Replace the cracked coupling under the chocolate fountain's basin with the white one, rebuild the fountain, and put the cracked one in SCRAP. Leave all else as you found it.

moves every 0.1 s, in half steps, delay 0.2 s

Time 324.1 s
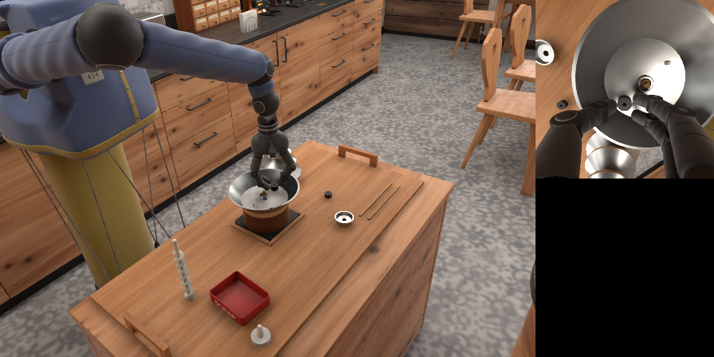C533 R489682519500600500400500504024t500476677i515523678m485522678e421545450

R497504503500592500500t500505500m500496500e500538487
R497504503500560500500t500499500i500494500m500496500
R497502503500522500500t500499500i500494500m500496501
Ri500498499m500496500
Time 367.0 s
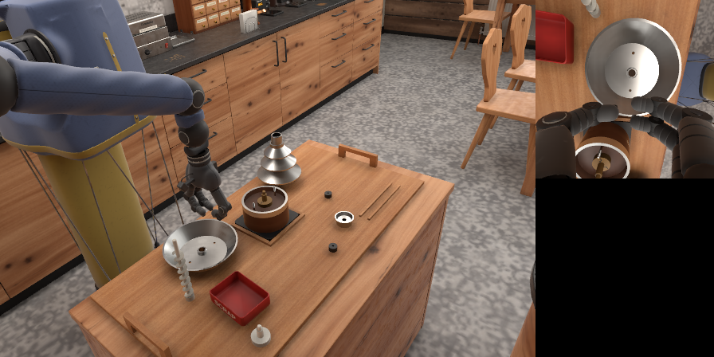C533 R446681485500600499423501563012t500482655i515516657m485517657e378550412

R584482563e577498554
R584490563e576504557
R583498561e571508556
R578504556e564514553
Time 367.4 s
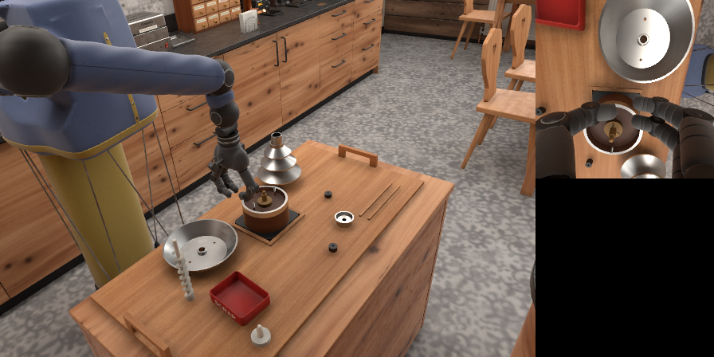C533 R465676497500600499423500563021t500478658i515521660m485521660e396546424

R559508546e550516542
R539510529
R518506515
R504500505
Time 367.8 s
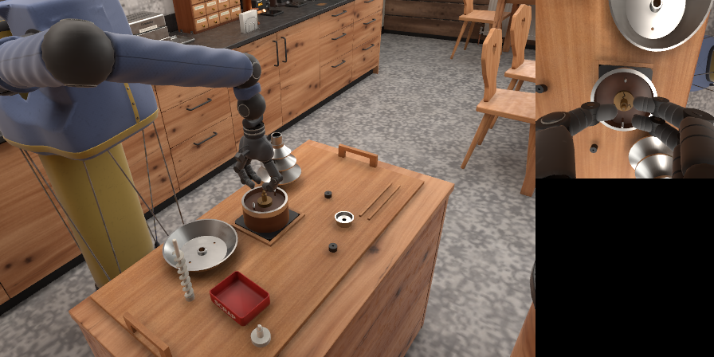C533 R480678508499600499423500563021t500477658i515521660m485522660e410548437

hold
hold
hold
hold
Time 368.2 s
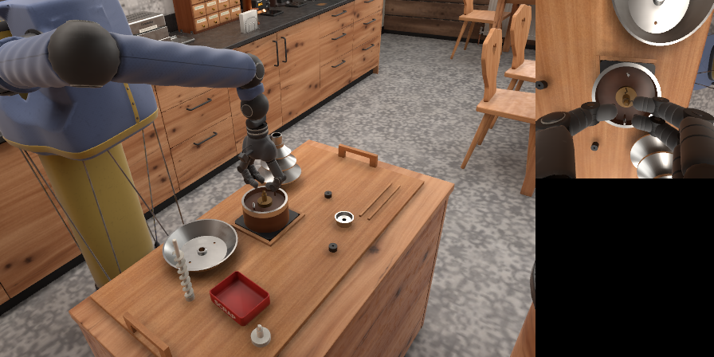C533 R482679509500600499423501563021t500477658i515521660m485522660e412549438

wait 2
R499516503
R499536504
R499542504
R499538503502498499500t500506500i500496500m500496500
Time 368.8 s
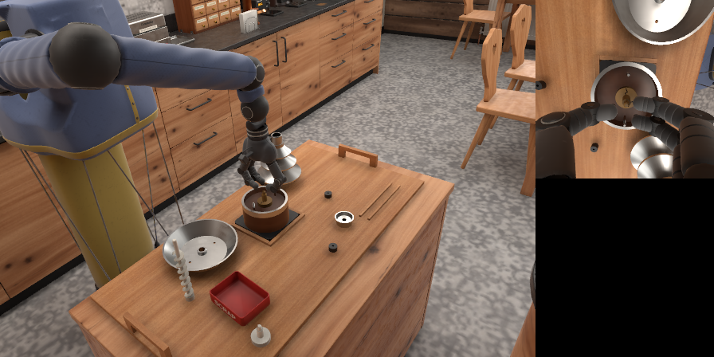C533 R482682509500600499423501563021t500477658i515521660m485522660e413550438

R499530503i500495500m500495500
R499518503500500500500t500506500i500495500m500495500
R499508504t500504500i500495500m500495500
Ri500495500m500495500
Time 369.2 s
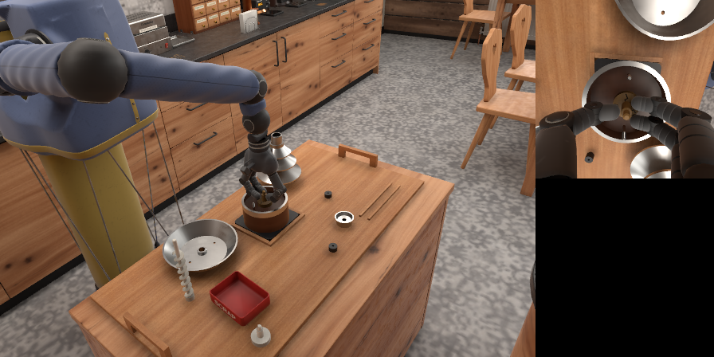C533 R482690509500600500422500563013t500482658i515518660m485518660e414557438

R499498503t500497500i500495500m500495500
Ri500495500m500495500
Ri500501500m500495500
Ri500502500m500495500
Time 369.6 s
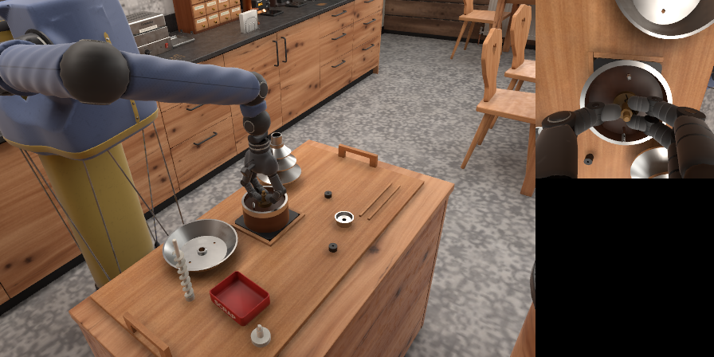C533 R482691509500600500422500563008t500483659i515513660m485513660e414557438

Rt500503499i500499499m500500499
Ri500497499m500500499
Ri500496499
hold
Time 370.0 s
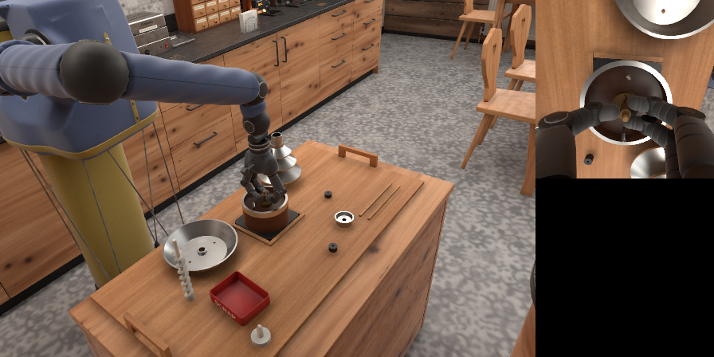C533 R482691509500600500422500563007t500482658i515513660m485509660e414557438

Rt500502500
R499496503
R499486503
R501474502t500502499i500497499m500499500e496482499
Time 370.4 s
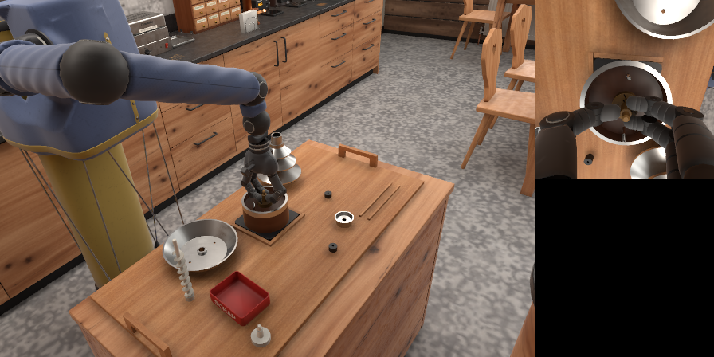C533 R482691509500600500422500563005t500483658i515511660m485509660e414557438

R499462503e494474500
R499450503e491472499
R501446497e488472496
R505446490e485472492
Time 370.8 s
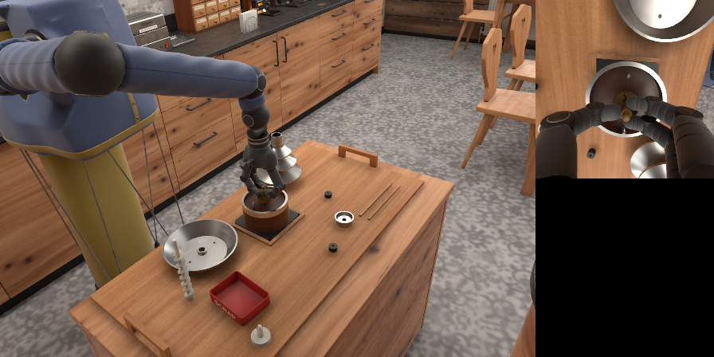C533 R481685509500600500422500563004t500484658i515511660m485509660e413553438

R515458461e481478487
R524476433e477488480
R531492416
R533506409
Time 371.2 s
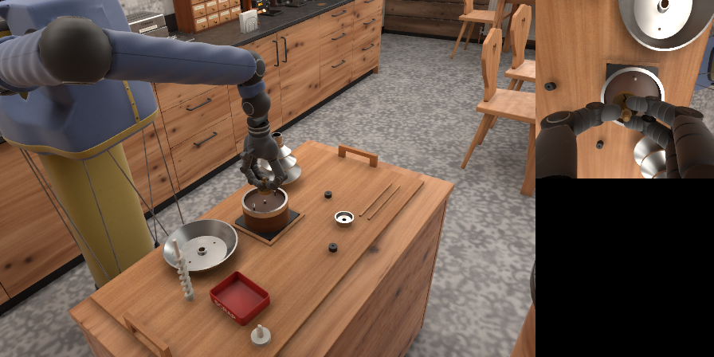C533 R484675503500600500422500563004t500484658i515511660m485509660e410547437

R533516409
R534524411
R532530413e497522491
R530538414e499526492
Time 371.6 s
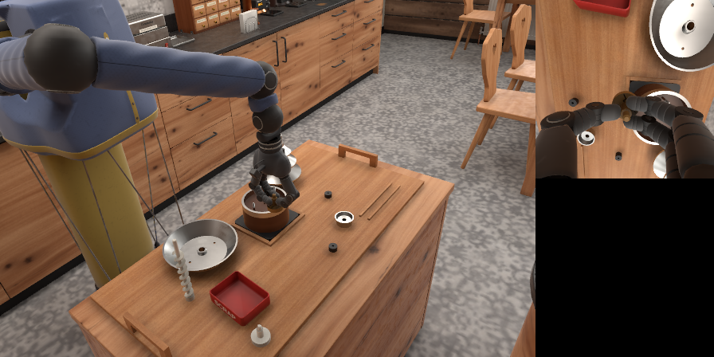C533 R491678482499600501422499563004t500484658i515511660m485509660e405548432

R530546418e504536494
R528552425e507544496
R522556440e510546499
R518558452e511544501
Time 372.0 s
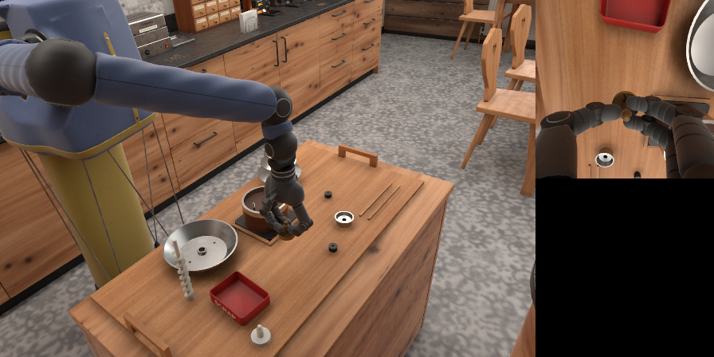C533 R498687463499600501422499563004t500484658i515511660m485509660e405554430

R513556468e511544503
R507552483e512540504
R504542492
R499534498
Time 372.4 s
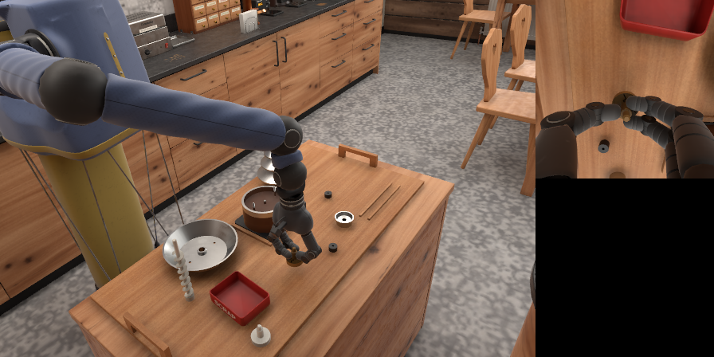C533 R502701453499600501422499563004t500484658i515511660m485509660e407562430

R499524503
R499514504
R499506504
hold
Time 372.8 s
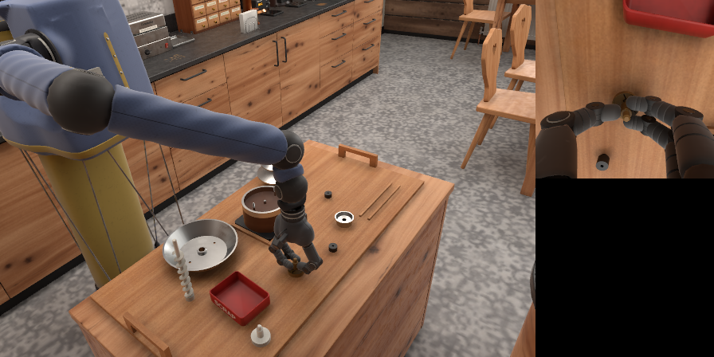C533 R502708452500600500422499563004t500484658i515511660m485509660e408568431

R499498503
hold
Ri500498499
Rt500501500i500499500
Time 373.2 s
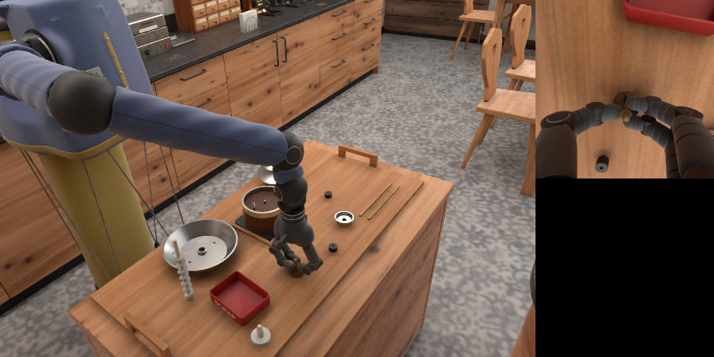C533 R502709452500600500422500563004t500484658i515511660m485509660e409568431

R499500503t500499500i500501500m500501500
Rt500497500i500502500m500503500
R499502503t500496500i500504500m500504500
Rt500495500i500505500m500505500
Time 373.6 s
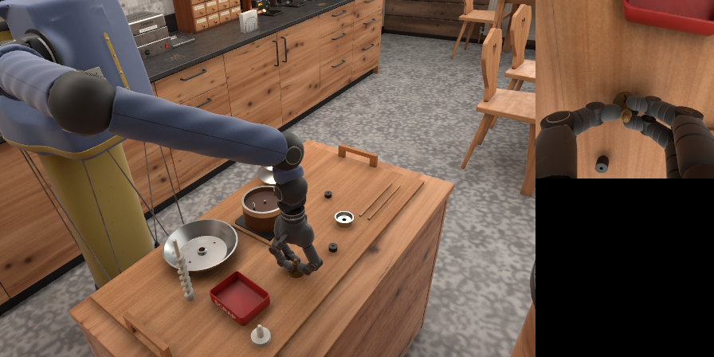C533 R502709452500600500422500563005t500483658i515512660m485509660e409569431

Rt500494500i500509500m500511500
Rt500497500i500508500m500509500
hold
Ri500502500
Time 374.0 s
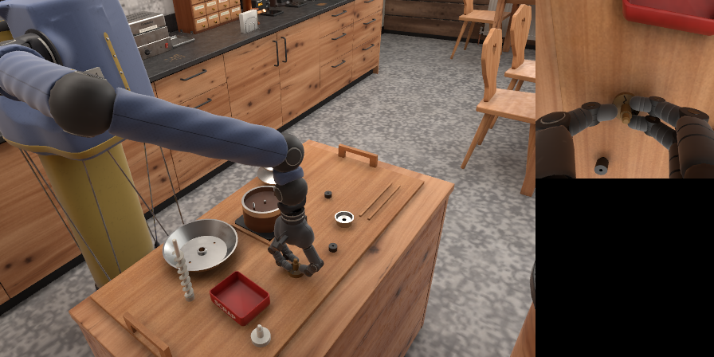C533 R502709452500600500422500563018t500477658i515518660m485517660e409569431

R501496502
R501484502
R499460504
R499440503
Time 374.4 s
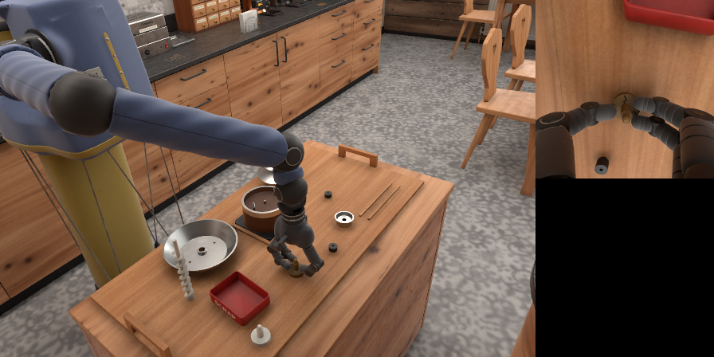C533 R502709452500600500422500563022t500477658i515522660m485521660e409569431

R496432501500498500500
R492438488500488500500
R484452465500476500500e482464491
R474468441500464500500
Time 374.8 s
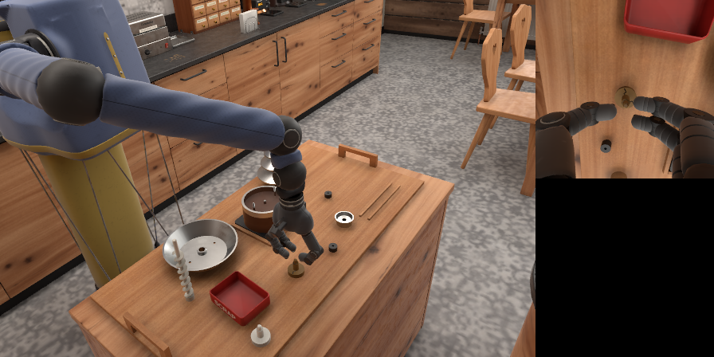C533 R502697452500600500421500561022t500477658i515522660m485521660e406562429

R464482423498450501500e463490472
R458494411498440501500e459508465
R457502409500436500500e458520463
R460506410500434500500e460518467
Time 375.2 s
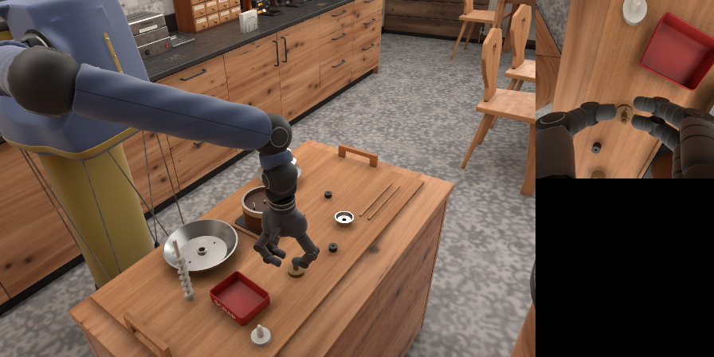C533 R495691438500600500406500533022t500477658i515522660m485521660e399555425

R460510410498432501500e463522470
R460510412498436501500e463524472
R459512415498444501500e463532472
R465512427498456501500e469534477
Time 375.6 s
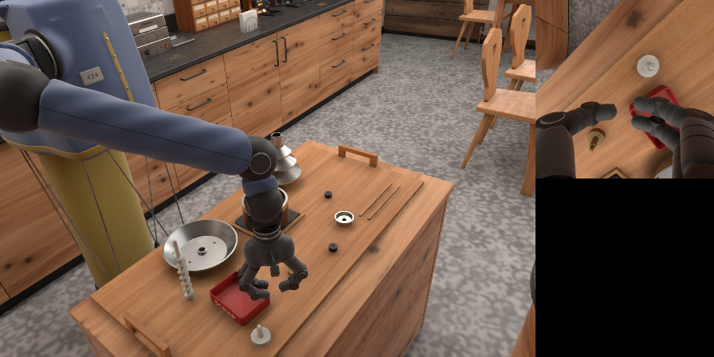C533 R486694417500600501401500483022t500477658i515522660m485521660e388558417

R474508448498472501500
R485504469498484501500
hold
hold
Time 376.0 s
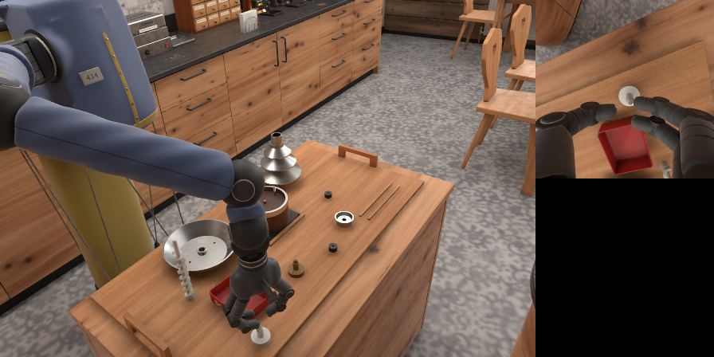C533 R480697402500600501410500456022t500477658i515522660m485521660e381562412

R499496503
hold
hold
hold
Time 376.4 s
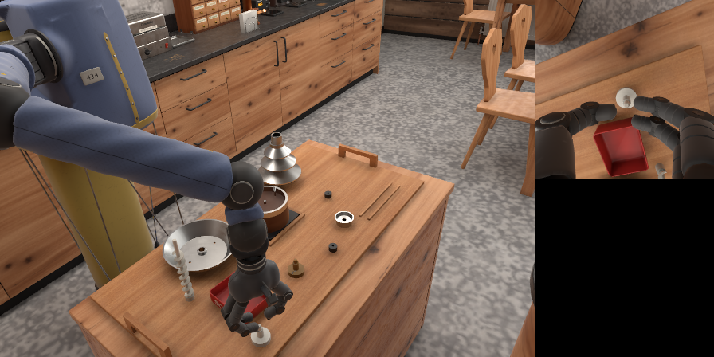C533 R479697401500600500411500454022t500477658i515522660m485521660e380562411

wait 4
R499496504
hold
hold
hold
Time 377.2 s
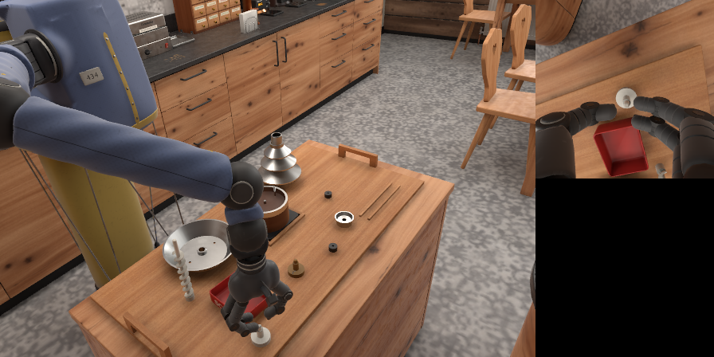C533 R479697402500600500411500455022t500477658i515522660m485521660e380562411

R496512506499500498500
R494530508
R496540506
R499536504t500505500i500496500m500496500
R499528504t500506500i500495500
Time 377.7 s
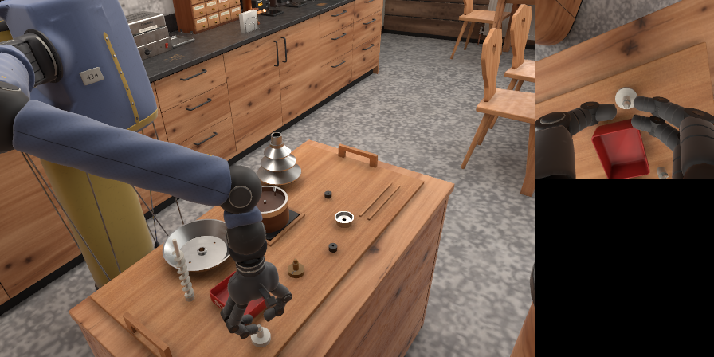C533 R479700402500600500411500455022t500477658i515522660m485521660e380564411

R499518503i500495500m500495500
R499508503t500504500i500495500m500495500
R499500503i500495500m500495500
Rt500503500i500495500m500495500
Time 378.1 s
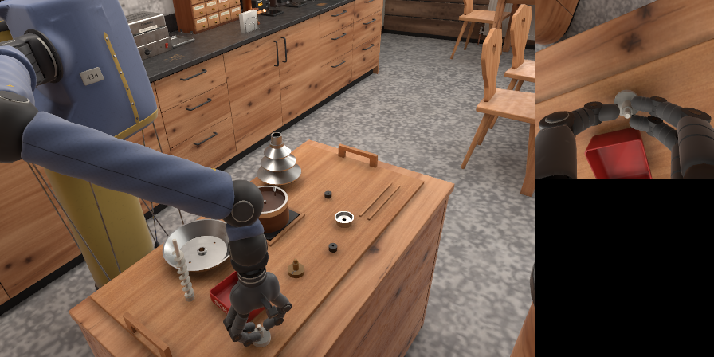C533 R479707402500600500411500455013t500482658i515518660m485518660e381568411

Rt500503500i500495500m500495500
Rt500498500i500500499m500495500
Rm500495500
Rt500501499i500498499m500501500
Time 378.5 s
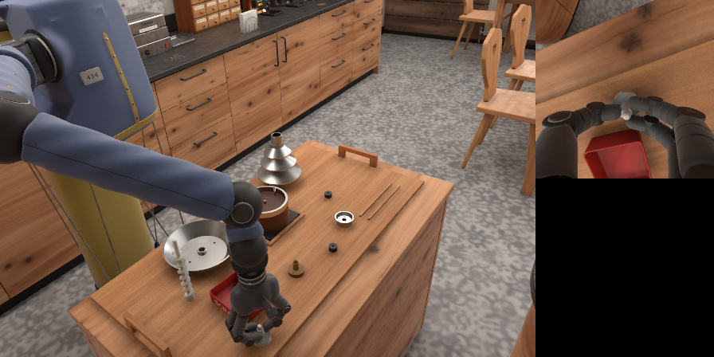C533 R479708402500600500411500455006t500484659i515513661m485512660e381569411

Rt500503499i500497499m500501500
hold
Ri500497499
Rt500502499
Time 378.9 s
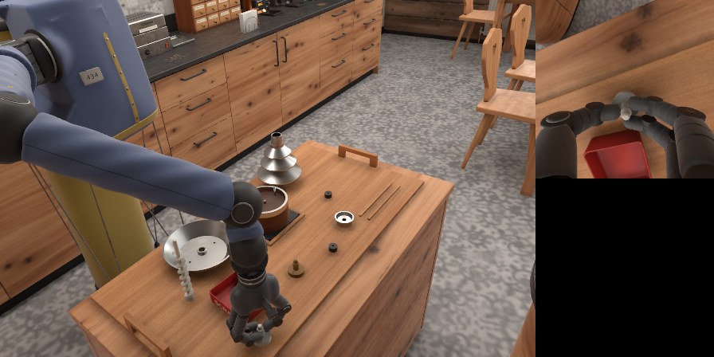C533 R479708402500600500411500455005t500484659i515513660m485510660e381569411

R499494503
R499484503
R499472503
R499458503
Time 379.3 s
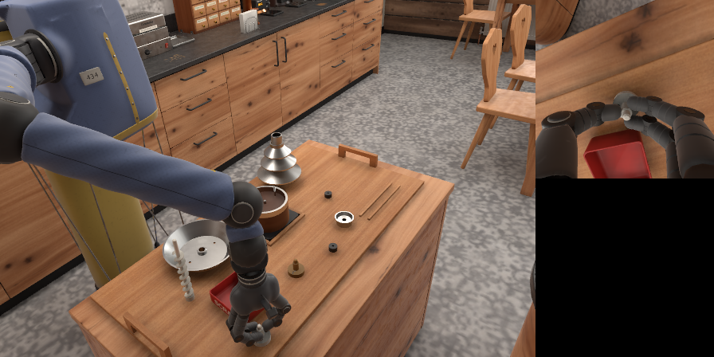C533 R479708402500600500411500455004t500484658i515512660m485510660e381569411

R499446504500502500500
R499436511500504500500
R499430522500508500500
R499432549500514500500
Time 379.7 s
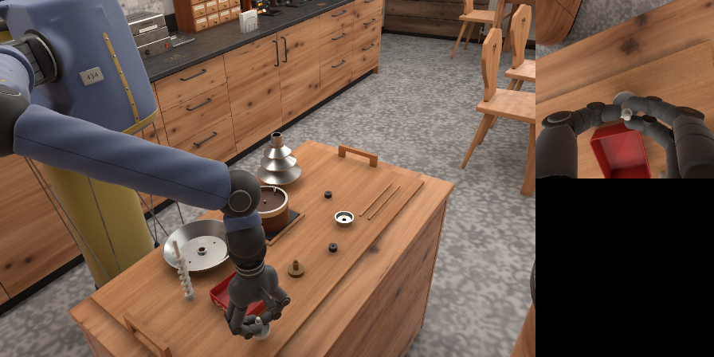C533 R479700402501600500411501455004t500484658i515512660m485510660e379564410

R501440578501520502500e504474507
R503452596501526502500e512478511
R503460604501530502500
R502468607503532501500
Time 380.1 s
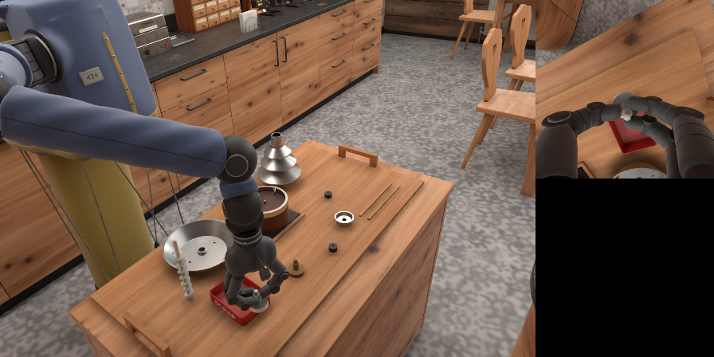C533 R479686412501600500407501465004t500485658i515512660m485510660e377557410

R500472608503534501500
R500476608503536501500
R503478609503536501500e531502517
R503482609500536500500e537498522
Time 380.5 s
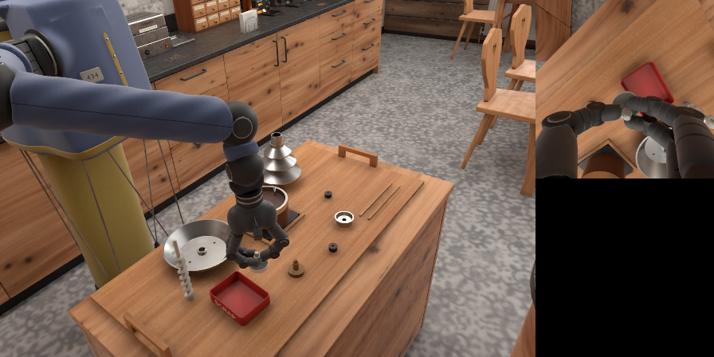C533 R479679435501600500401501488004t500485658i515512660m485510660e379554412

R503482611500536500500e542478530
R501486611503536501500e542478532
R501488611503536501500e544494532
R503490609502536499500e544506530
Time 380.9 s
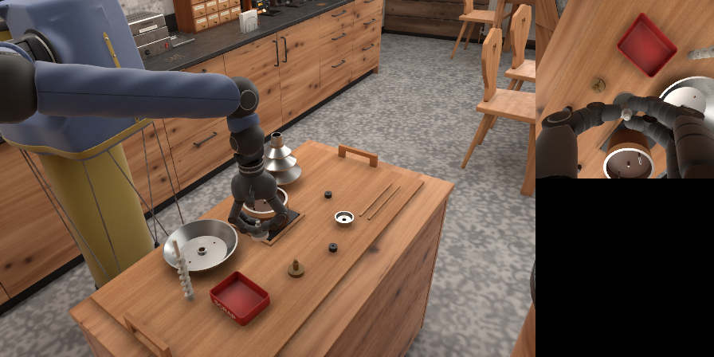C533 R480675458501600499401501516004t500485658i515512660m485510660e387551417

R503492609502534499500e549492539
R501498609503532501500e554480547
R503500609503530501500e553492546
R501506599500526500500e549512539
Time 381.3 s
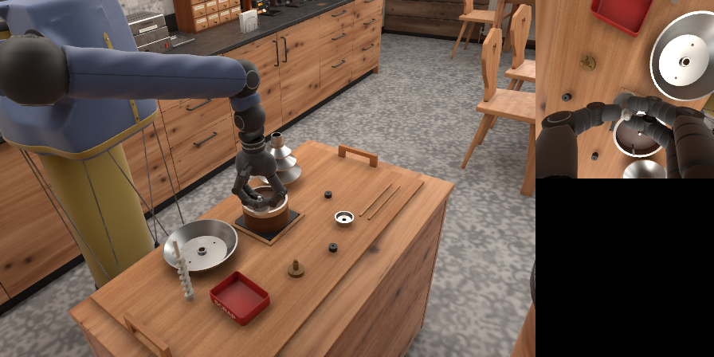C533 R481673482501600499409501542004t500485658i515512660m485510660e397549425

R501512586500520500500e542520532
R501522565502514499500
R499532542502510499500
R499536522
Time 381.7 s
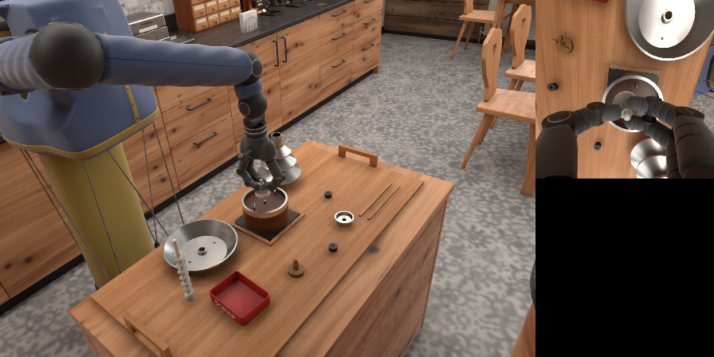C533 R482675504501600499420501559004t500485658i515512660m485510660e408549435

R500534506500502500500
R501528502
R499518503
hold
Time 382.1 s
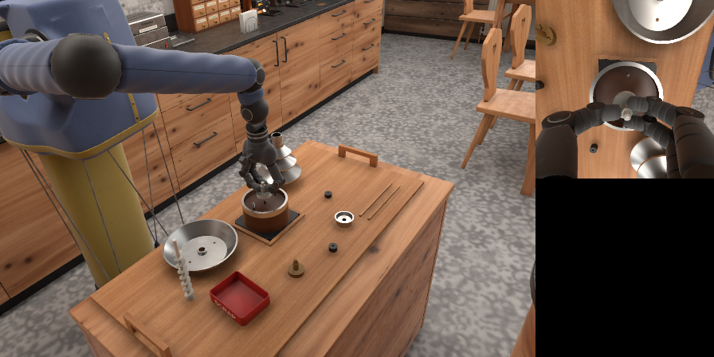C533 R482683509500600500423500563004t500485658i515512660m485510660e412555437

R499500503
hold
hold
hold
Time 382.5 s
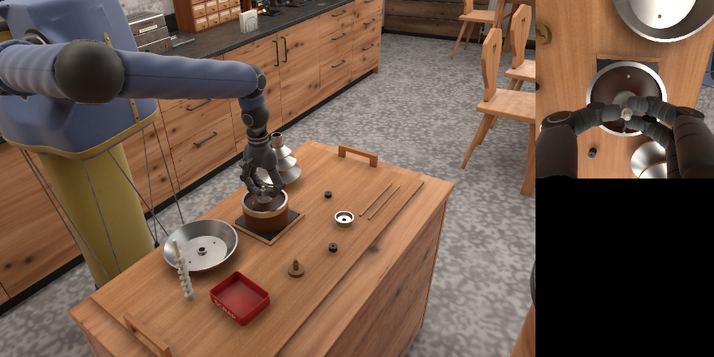C533 R482685509501600500423501563004t500485658i515512660m485510660e413557437

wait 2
R499498504
hold
R499500504
R499504503
R499508503
R499508503
R499506503
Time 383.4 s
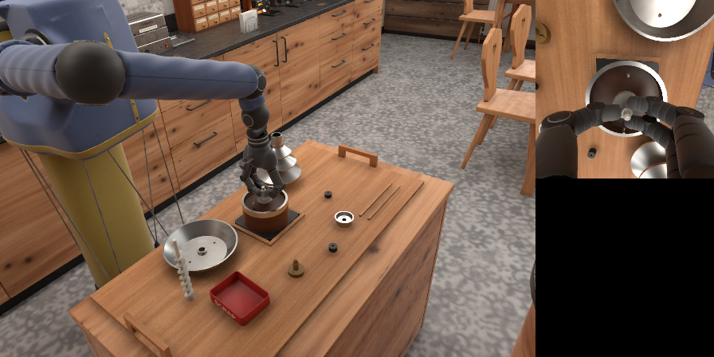C533 R482686509501600500423501563004t500485658i515512660m485510660e413557437

R499506503
R499506503
R501508502
R501508502
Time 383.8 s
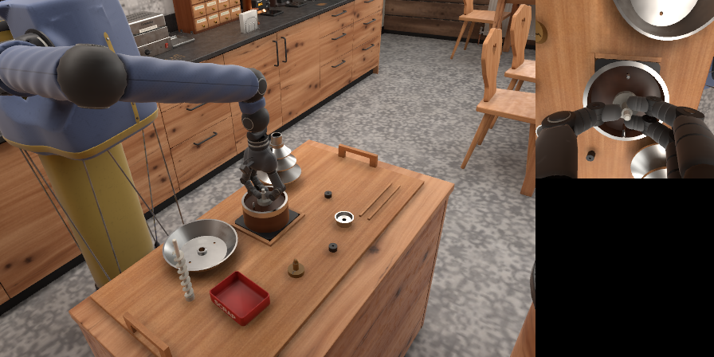C533 R482688509501600500423500563004t500485658i515512660m485510660e413559437

R499506503
R499498503
hold
hold
